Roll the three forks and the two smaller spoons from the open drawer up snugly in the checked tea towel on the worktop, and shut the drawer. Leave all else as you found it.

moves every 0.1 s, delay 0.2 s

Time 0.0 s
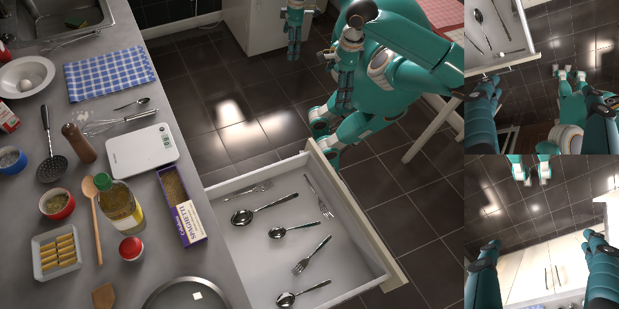C557 R548689489500600500509500400126t500425646i512574647m488574647e542643563 L576675425500600500492500600126t500575645i512426647m488426647e639636390

hold
R500496500e497505498 L501496500e495504493
R501487500500500501500e494510494 L502488500500500501500e487507484
R501478500500500502500e496506492 L501480500e485501482
R501474500e500499492 L501475500500500501500e490489489
R501476500e503496493 L501476500e499478498
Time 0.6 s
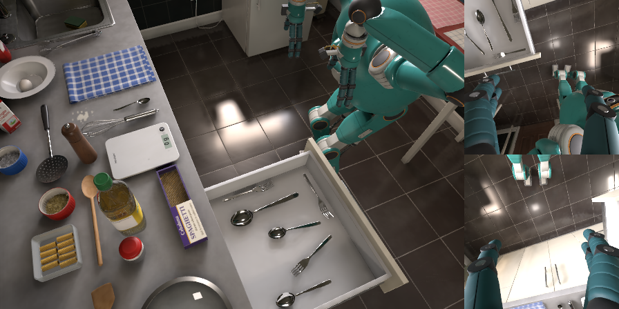C557 R549682489498600499509500400126t500425646i512574647m488574647e541645561 L576668425499600500492500600126t500575645i512426647m488426647e634637385

R500483500e504499494 L500483500e506472503
R498494500500500499500e503506495 L498493500500500499500e505477504
R497503500500500498500e499512496 L496501499500500498500e500490502
L497503499
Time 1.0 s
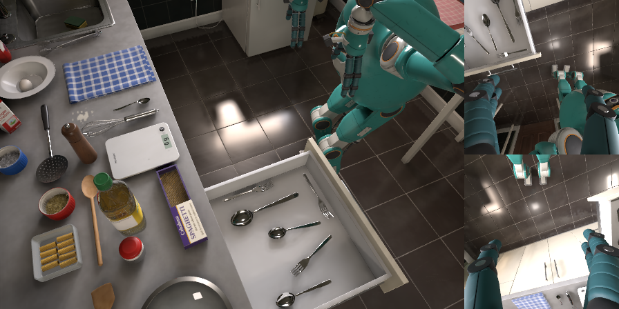C557 R549675489499600499509499400126t500425646i512574647m488574647e542644558 L576662425499600499492500600126t500575645i512426647m488426647e636626385

hold
hold
hold
hold
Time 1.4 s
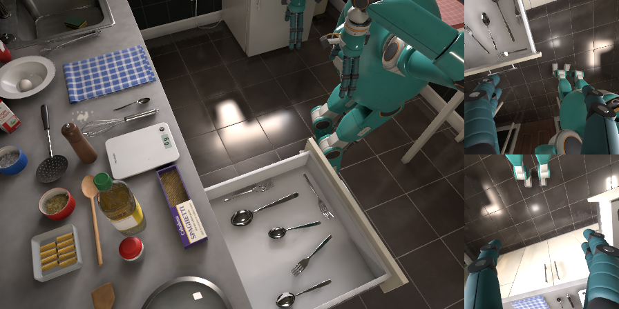C557 R548677489500600500509500400126t500425646i512574647m488574647e542647558 L576663425501600500492501600126t500575645i512426647m488426647e635626385

hold
hold
hold
hold
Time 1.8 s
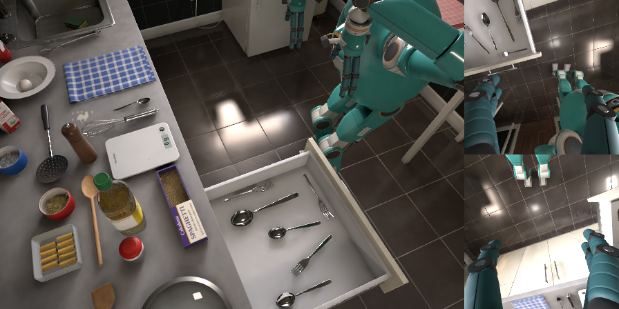C557 R548677489500600500509500400126t500425646i512574647m488574647e542647558 L576663425501600500492500600126t500575645i512426647m488426647e635626385

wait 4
R500503513t500507500i500493500m500493500e500493516 L499514500504500497500t500492500i500508500m500508500
R499506529t500512500i500488500m500488500e500487536 L498532500509500493500t500488500i500512500m500512500
R497511549501500499500t500511500i500489500m500489500e505478559 L496552500515500488500t500489500i500511500m500511500
R497514562t500509499i500490499m500490499e510481569 L496563500519500485500t500491500i500511500m500511500
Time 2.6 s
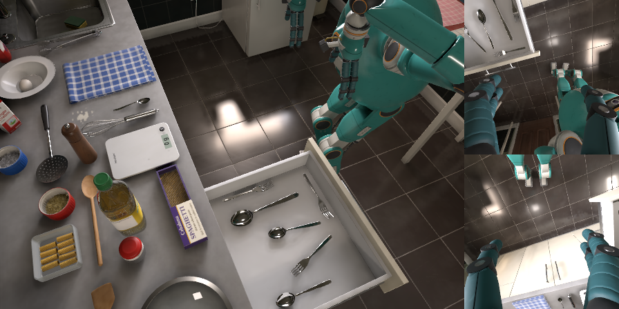C557 R548678495500600499509500400118t500432646i512567647m488567647e542644566 L575669425505600506492494599118t500568646i512433647m488433647e633631382

R499511556501500499500t500507500i500489500m500489500e512491560 L497555501516500486500t500493500i500511500m500511500
R500510545501500498500t500506500i500489500m500489500 L499543500512500489500t500494500i500511500m500511500
R500507539t500506500i500488500m500488500 L499533499510500493500t500494500i500511500m500511500
R498508537501500499500t500507500i500489500m500489500 L498533499510500493500t500494499i500511497m500511497
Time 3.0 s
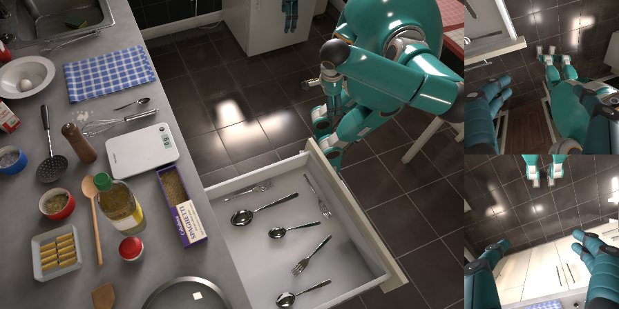C557 R547683518501600501509500400095t500442646i512554647m488554647e546640591 L575692425525592529488473596094t500558646i512447647m488447647e629638379

R497510543t500507500i500489500m500489500 L500525499513500491500t500493499i500511493m500511493e486482512
R497514563501500499500t500508500i500488500m500488500 L507507499521499489500t500492499i500512487m500512487e492501501
R498517578502500498500t500508500i500488500m500488500 L508492500520498492500t500491498i500512487m500512487e501515492
R500518579t500509500i500488500m500488500 L500488505504499502500t500491495i500511491m500511491e506509494
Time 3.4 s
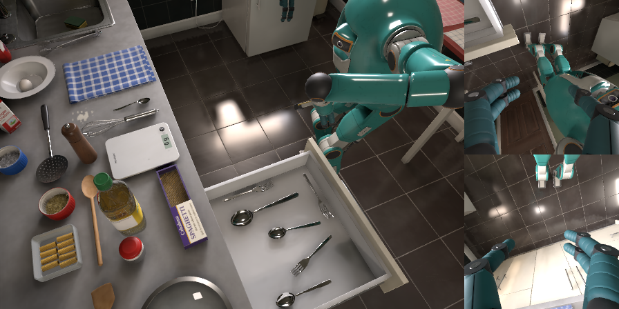C557 R546688540502600501509501400074t500450646i512540647m488540647e553645612 L576701426537579549482454587071t500550645i512462640m488462640e624635381

R501521576501500498500t500509500i500488500m500488500 L490491510487499510500t500491491i500511495m500511495e505496501
R506529576501500498500t500509500i500493500m500493500 L482494514477499515500t500489487i500509498m500509498
R512539576502500498500t500512500i500494500m500494500 L477497516473500518500t500489489
R522548568t500512500i500496500m500496500 L476498517473500519500t500491493
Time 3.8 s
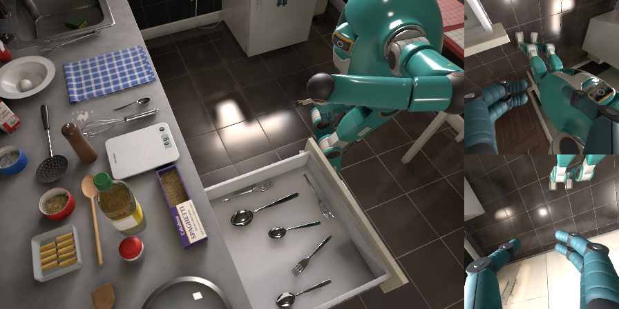C557 R548700578505600503509502400048t500462646i512527647m488527647e579648638 L571698430524590536487466593042t500535634i512476631m488476631e626633382

R530556558502500499500t500512500 L477499515475499518500t500493497e490460534
R537562545502500499500t500506498i500493498m500493498 L482500511481499513500t500494499e490476524
R540566536502500499500t500504500i500499500m500499500 L488500508487500509500t500495500e492488514
R543568529502501499500t500502500 L494500503494500505500t500495500e496496505
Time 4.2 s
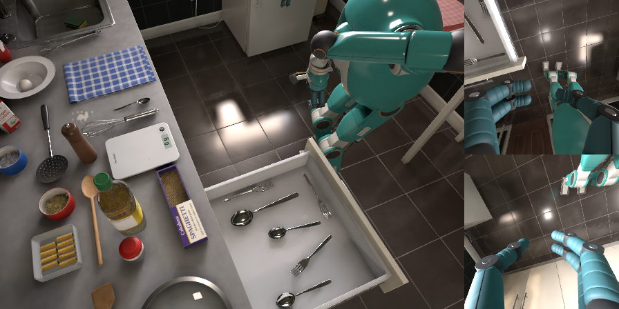C557 R560722601507600505510505401032t500474646i512523647m488523647e608643646 L562698435504600506491494599032t500527629i512478630m488478630e622616395

R546569527501501499500 L498499501t500495499i500502499m500502499e500499501
R547571526501500499500 Lt500501500i500501500m500501500e500501499
R545570525501500499500 L500500500500500500500t500501500
R545571526502500499500 Lt500501501i500499501m500499501
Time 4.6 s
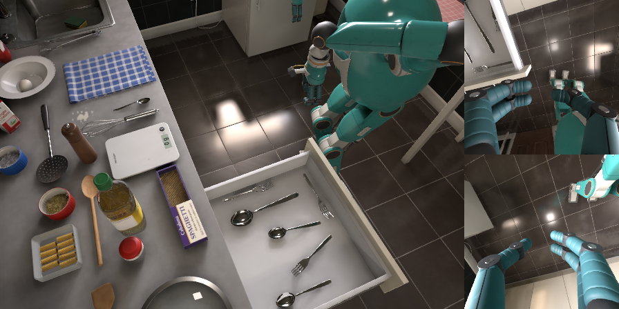C557 R580753613510599507509506401030t500476646i512522647m488522647e612642647 L561698435500600501491499600026t500522629i512479630m488479630e621615397

R544570525
R546572522502500499500
R546572518
R547574511502500499500
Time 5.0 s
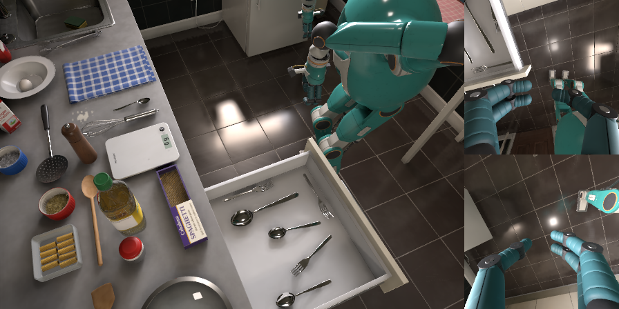C557 R603788624512599509510508401030t500476646i512522647m488522647e604659650 L561698435500600501492499600028t500523629i512478631m488478631e621615396

R547575503502500499500e500574497
R544573493502500499500
R544573486
R545574478502500499500
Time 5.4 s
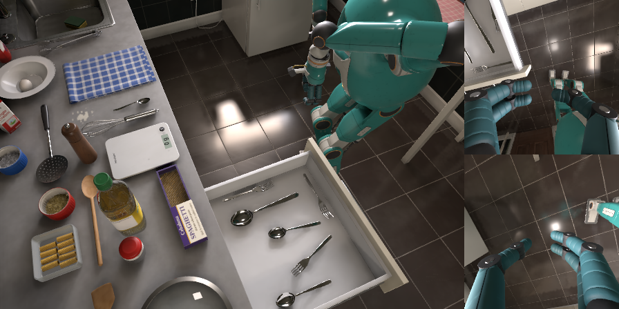C557 R621817625514598511510510401030t500476646i512522647m488522647e604691649 L561698436500600501492499600028t500523629i512478631m488478631e621615396

R543572472
R542569469501500499500
R540567470501500499500
R534558474502500499500
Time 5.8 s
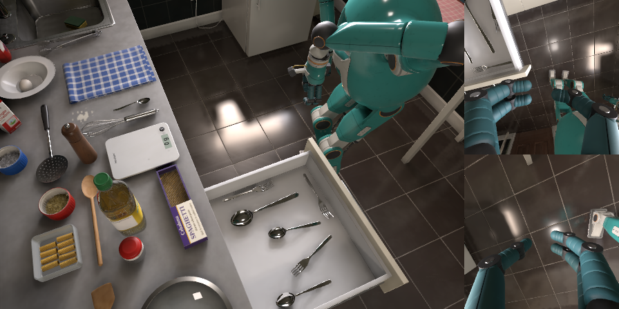C557 R641848614516598512510511401030t500476646i512522647m488522647e616723635 L561698435500600501492499600028t500523629i512478631m488478631e621615396

R530550477
R524540483501500499500
R519530487
R510519492
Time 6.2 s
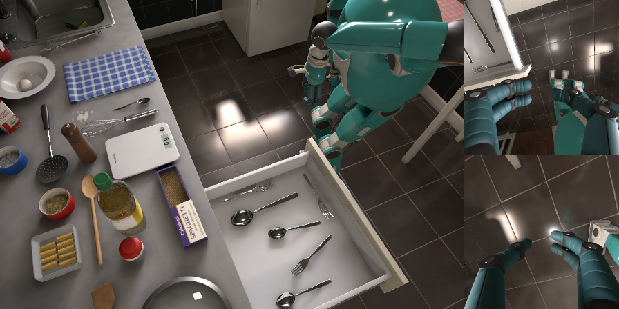C557 R655871604518597514510512401030t500476646i512522647m488522647e628742613 L561698435500600501492499600028t500523629i512478631m488478631e621615396

R504508497
hold
R500500501
hold
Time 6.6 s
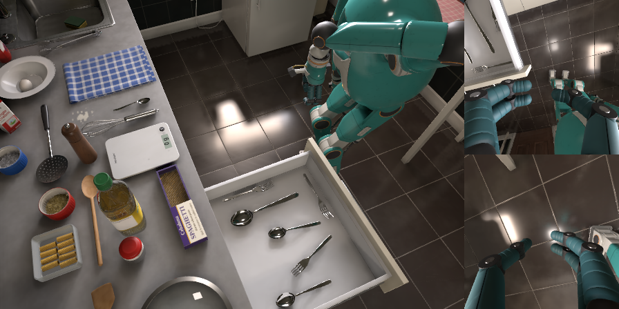C557 R658876602518597514510512401030t500476646i512522647m488522647e631746605 L561698435500600501492499600028t500523629i512478631m488478631e621615397

hold
B501499502
B506497509
B512493518
B519489528
B526486537
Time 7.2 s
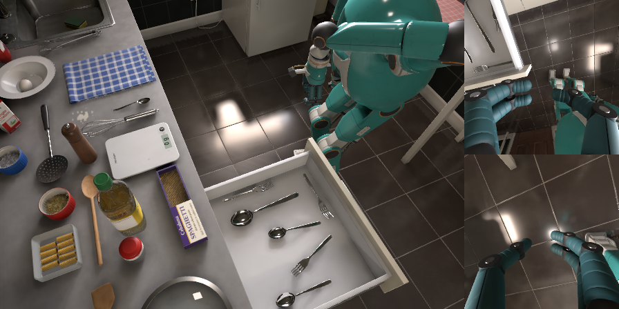C557 R655876603517597514512512401030t500476646i512522647m488522647e626746605 L561698435500600501490499599028t500523629i512478631m488478631e621615397

B532483546
B537480554
B541478560
B546477567
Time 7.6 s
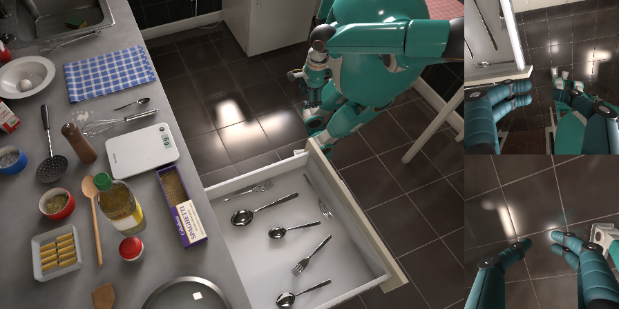C557 R631876609516597516524512404030t500476646i512522647m488522647e600746609 L558698431499600501478499598028t500523629i512478631m488478631e623615401

B549475571
B552474575
B554473578
B556473581
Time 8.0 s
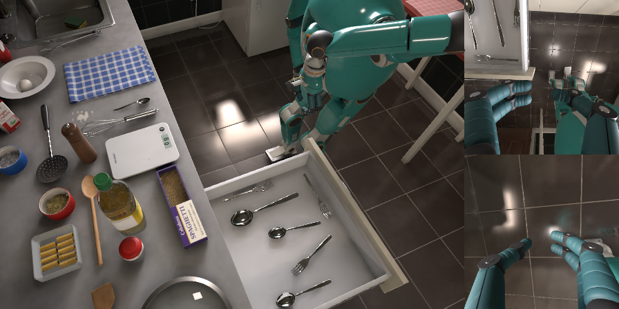C557 R590876613512597519543512411030t500476646i512522647m488522647e558746606 L555698424499600501458499591028t500523629i512478631m488478631e625615408

B556472582
L499501499 B555473580
B554473578
B552474575
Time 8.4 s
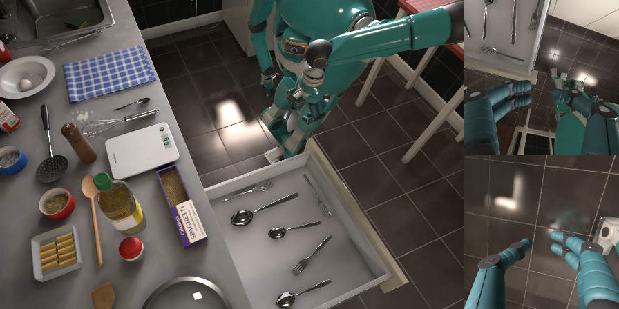C557 R541876607507597521564512424030t500476646i512522647m488522647e512746592 L553698415499600500437499578028t500523629i512478631m488478631e625615417

B548475570
B545477565
B541479560
B536481553
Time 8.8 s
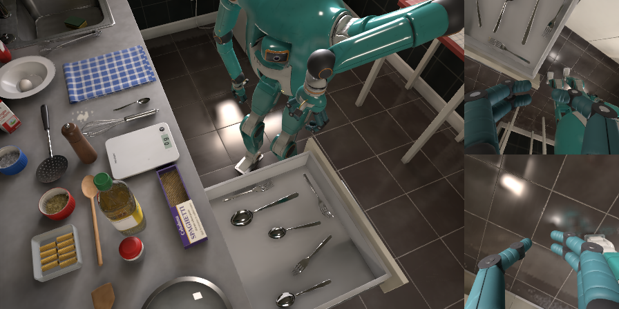C557 R499876591502597523579512440030t500476646i512522647m488522647e475746571 L554698406499600500422499562028t500523629i512478631m488478631e623615424

B530484545
B524487536
B518490527
B512493518
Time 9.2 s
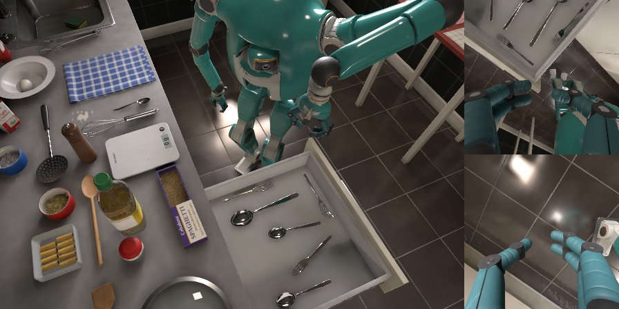C557 R474876574499597523587512453030t500476646i512522647m488522647e455746553 L555698400499600500413499549028t500523629i512478631m488478631e622615428

B506496508
hold
hold
hold
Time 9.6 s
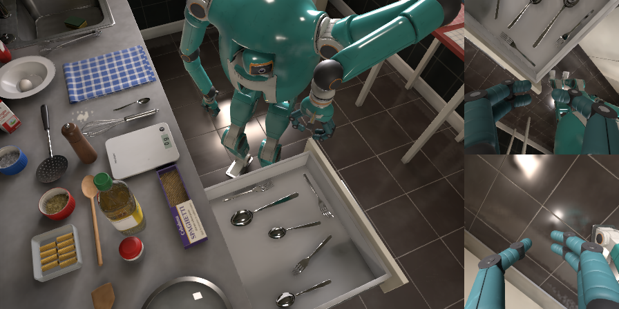C557 R466876569498597523589512456030t500476646i512522647m488522647e450746548 L556698399499600500411499545028t500523629i512478631m488478631e621615429

hold
hold
hold
L502499498
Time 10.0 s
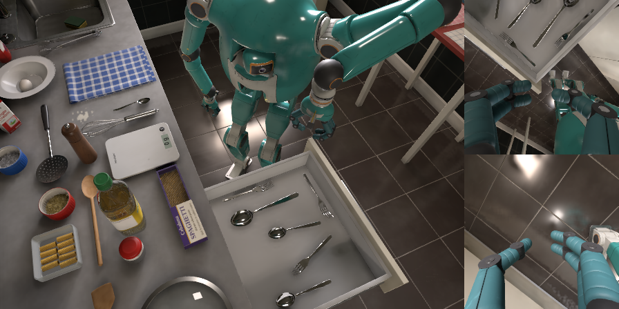C557 R467876569498597523589512456030t500476646i512522647m488522647e450746548 L556698399499600500411499546028t500523629i512478631m488478631e621615429

L504498494499500501500
L506497490498500502500e509504502
L510495485497500503500e511506504
L513494481497500504500e515509504
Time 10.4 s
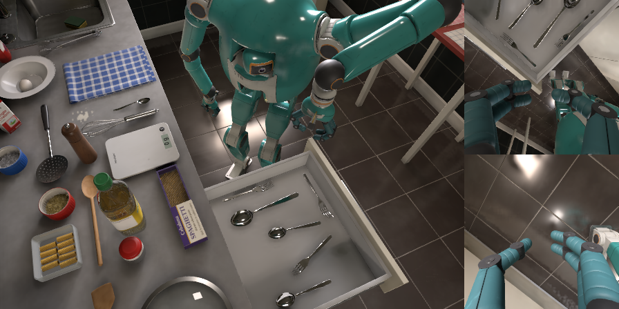C557 R466876569498597523589512456030t500476646i512522647m488522647e450746548 L557698397498600499411499546028t500523629i512478631m488478631e623616429

L516495479497500504500e517512503
L519495476497501504500e519514502
L521498474497501504500e520519501
L522501474497502504500e520522500
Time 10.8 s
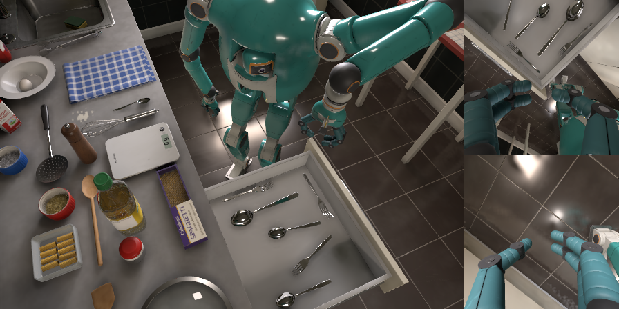C557 R466876569497597523589512456030t500476646i512522647m488522647e450746548 L563695388492600495411496546028t500523629i512478631m488478631e630622431

L522505474497503504500e520526497
L521508474497504504500e518527495
L519514475498506504500e515529492
L515519476500507503500e511532488
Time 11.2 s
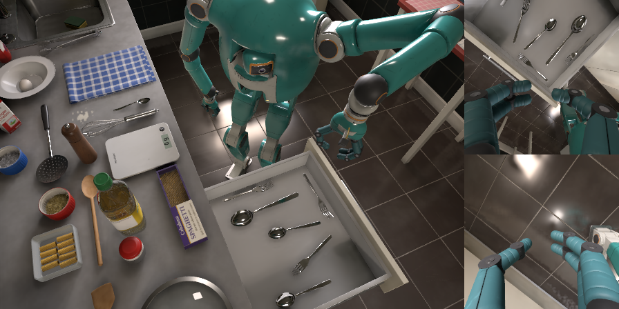C557 R466876569497597522589512456030t500476646i512522647m488522647e450746548 L572695376485598491413491549028t500523629i512478631m488478631e639633429

L510523478500509502500e506533484
L505527479500511501500e502532482
L499527481500512500500e496529479
L492528483500514498500e491528476
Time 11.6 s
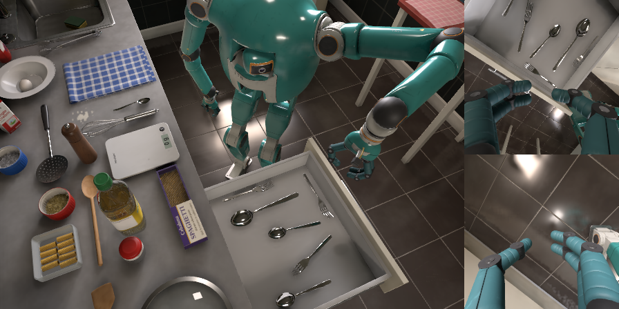C557 R467876569498597523589512456030t500476646i512522647m488522647e450746548 L578704366479597493421487559028t500523629i512478631m488478631e642647423

L489530485501515497500e487525475
L485527486500516496500e483520475
L483524487500517495500e480515476
L482521489500516495500e478511477
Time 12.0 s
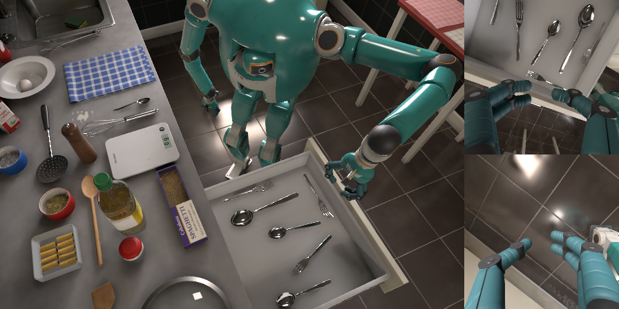C557 R466876569498597523589512456030t500476646i512522647m488522647e450746548 L575716359480598498435488575028t500523629i512478631m488478631e637658412

L482516490499516494500e478509479
L482515491499515493500e478508481
L484510491498514494500e479503484
L486507492498513494500e479499486
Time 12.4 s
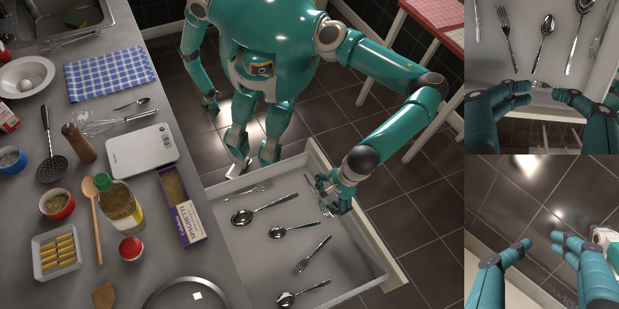C557 R467876569498597523589512456030t500476646i512522647m488522647e449746548 L568725354488599502454493589028t500523629i512478631m488478631e627662403

L488506494498511494500e483500489
L491504494498508495500e485499491
L494502496499506496500e489498494
L496500497499504498500e493497496
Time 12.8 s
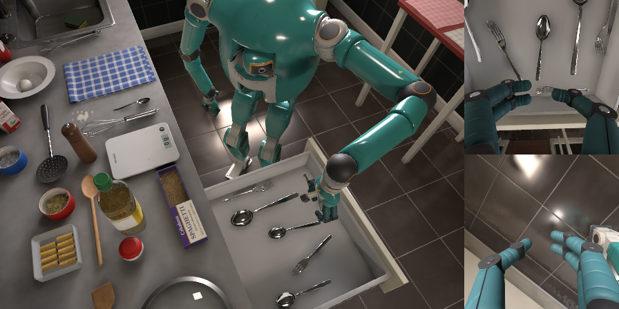C557 R467876569498597523589512456030t500476646i512522647m488522647e450746548 L562728351497600501471498596028t500523629i512478631m488478631e619662397

L498502499
hold
L500499500500500500500
hold
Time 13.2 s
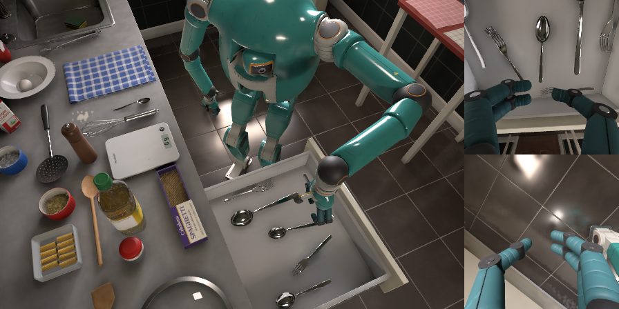C557 R467876569498597523589512456030t500476646i512522647m488522647e449746548 L561729350500600500475500597028t500523629i512478631m488478631e617661396

hold
L500500500
L500501500
L500511500
L501522500
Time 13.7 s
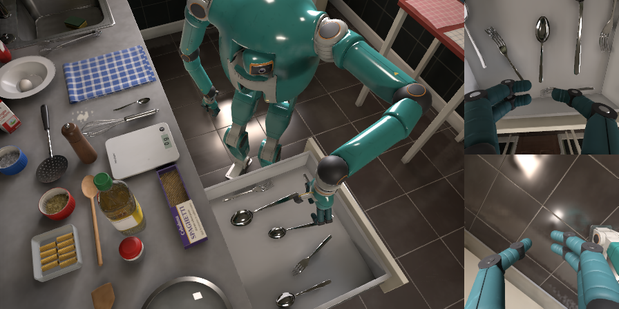C557 R466876569498597523589512456030t500476646i512522647m488522647e450746548 L561729350500600500475500597028t500523629i512478631m488478631e617662396

L502531499
L502534499500499500500
L501535500
L501535500
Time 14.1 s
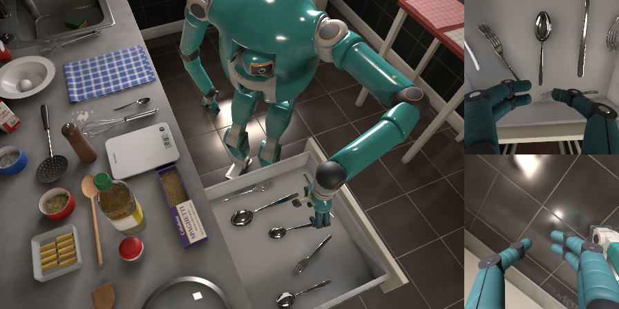C557 R467876569498597523589512456030t500476646i512522647m488522647e450746548 L561741349500600501475500597028t500523629i512478631m488478631e616667396

L502530499
L501526500
L501521500
L500517500
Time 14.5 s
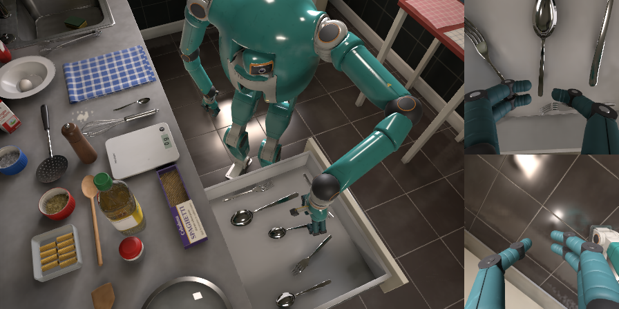C557 R466876569498597523589512456030t500476646i512522647m488522647e450746548 L562753349500600501474499597028t500523629i512478631m488478631e615673395

L500510500
hold
L500500500
hold
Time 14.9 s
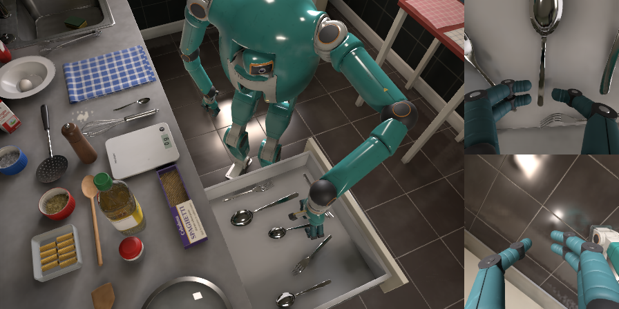C557 R466876569498597523589512456030t500476646i512522647m488522647e450746548 L562759349500600500474500597028t500523629i512478631m488478631e614675395

hold
L500502500
L500505500
L500506500
L500506500
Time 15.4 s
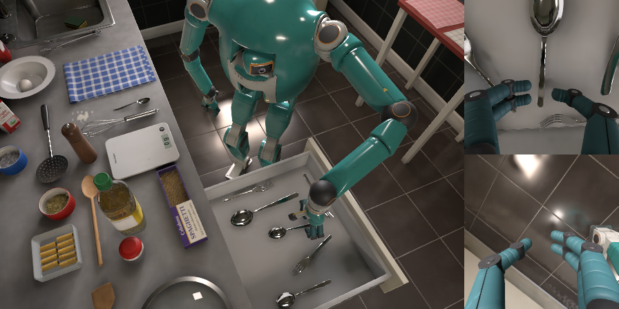C557 R466876569498597523589512456030t500476646i512522647m488522647e450746548 L562760349500600500474500597028t500523629i512478631m488478631e614676395

L500506500
L500506500
L500505500
L500505500
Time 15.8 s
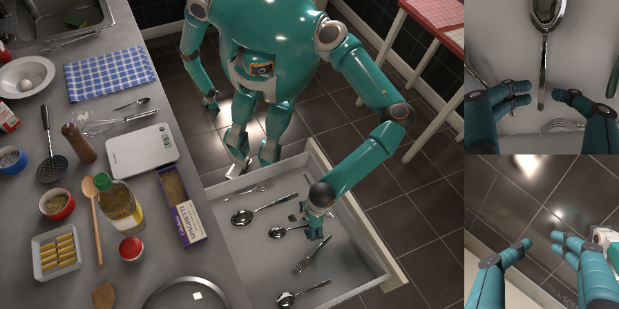C557 R466876569498597523589512456030t500476646i512522647m488522647e450746548 L562763349500600500474500597028t500523629i512478631m488478631e613677394

L500506500
L500506500
L500506500
L500506500
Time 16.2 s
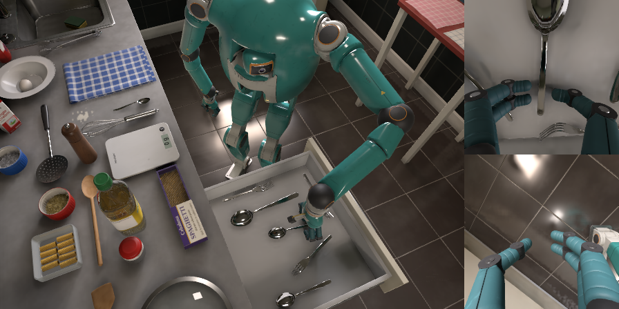C557 R466876569498597523589512456030t500476646i512522647m488522647e450746548 L562765349500600500474500597028t500523629i512478631m488478631e613678394

L500500500
hold
L500500500
hold
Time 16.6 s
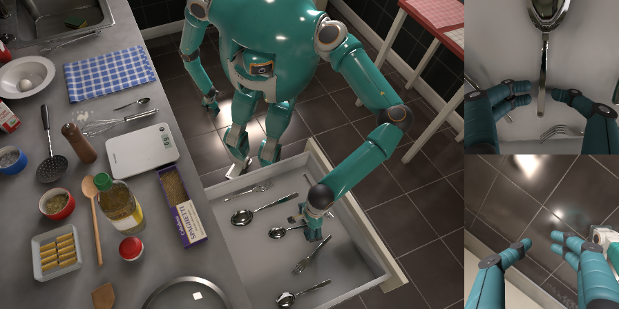C557 R467876569498597523589512456030t500476646i512522647m488522647e450746548 L562765349500600500474500597028t500523629i512478630m488478631e613679394

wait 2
Lt500497500i500502500m500503500
L500500501t500495500i500505500m500505500
Lt500495500m500505500
Li500505500m500505500
Lt500498500i500505500m500505500
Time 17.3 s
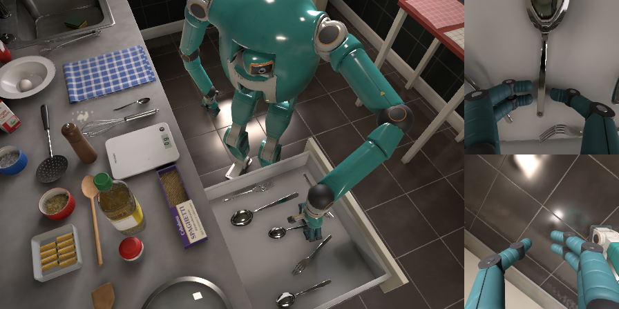C557 R466876569498597523589512456030t500476646i512522647m488522647e450746548 L562765349500600500474500597020t500519629i512482631m488482631e613679394

Lt500498500i500505500m500505500
Lt500497500i500505500m500505500
Lt500496500i500505500m500505500
Lt500496500i500505500m500505500
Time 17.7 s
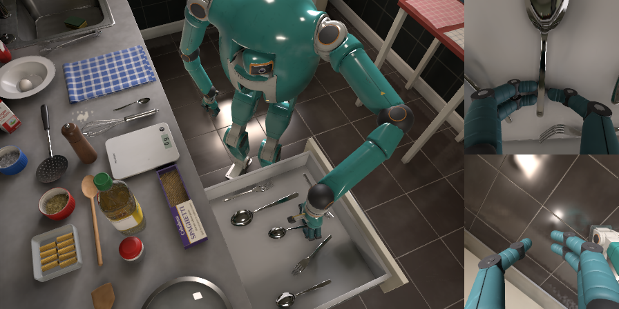C557 R466876569498597523589512456030t500476646i512522647m488522647e450746548 L562765349500600500474500597012t500516630i512487631m488487631e613679394

Lt500496500i500505500m500505500
Lt500499499i500501499m500501499
Lt500494495i500505496m500505496
Lt500489491i500509493m500509493
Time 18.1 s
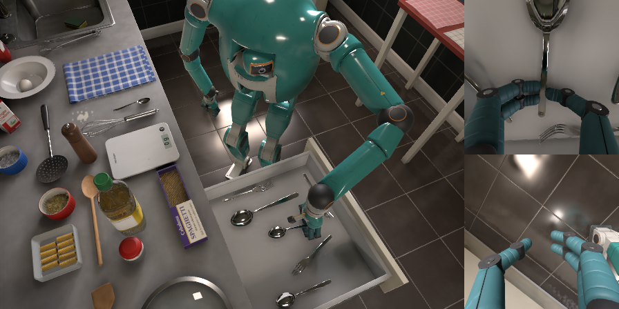C557 R466876569498597523589512456030t500476646i512522647m488522647e450746548 L562765349500600500474500597006t500514630i512490631m488491631e613678394

Lt500486491i500511493m500511493
Lt500490494i500509495m500510495
Lt500491496i500507497m500508497
Lt500493497i500505499m500506499
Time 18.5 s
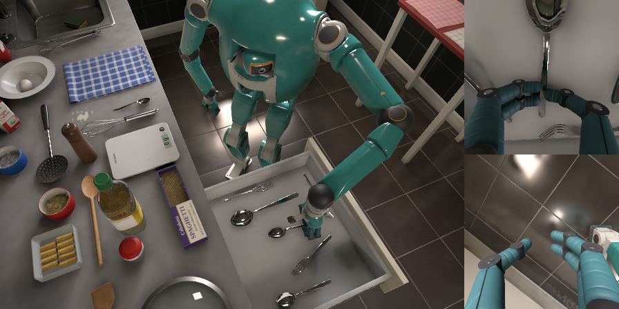C557 R466876569498597523589512456030t500476646i512522647m488522647e450746548 L562765349500600500474500597003t500512628i512492629m488492629e613678394

Lt500496498i500503499m500504499
Lt500498499i500501500m500502500
hold
hold
